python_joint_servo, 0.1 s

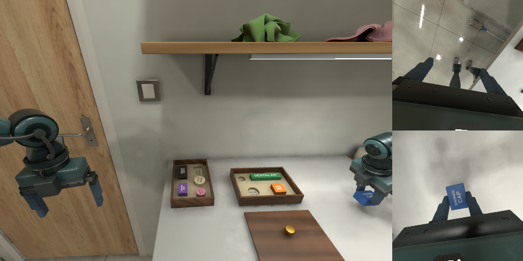R joints 107 89 -118 82 74 -78 96, 361 -658 67, -1 -30 -96, -99 16 -3, 39. L joints 122 40 -125 103 -68 74 -128, 457 202 162, -1 0 -100, 0 -100 0, 110. Torso joints 401. Base. Camera 118 -22 508, 86 -21 -46, -24 -97 0
right.servo_j([1.861, 1.555, -2.061, 1.431, 1.296, -1.358, 1.667])
right.gripper.move(0.039)
left.servo_j([2.137, 0.705, -2.185, 1.795, -1.185, 1.284, -2.242])
left.gripper.move(0.110)
torso.move(0.401)
base.move(0.000, 0.000, 0.000)

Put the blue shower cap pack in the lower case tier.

right.servo_j([1.896, 1.555, -1.991, 1.517, 1.271, -1.451, 1.613])
right.gripper.move(0.036)
left.servo_j([2.136, 0.704, -2.185, 1.792, -1.184, 1.284, -2.244])
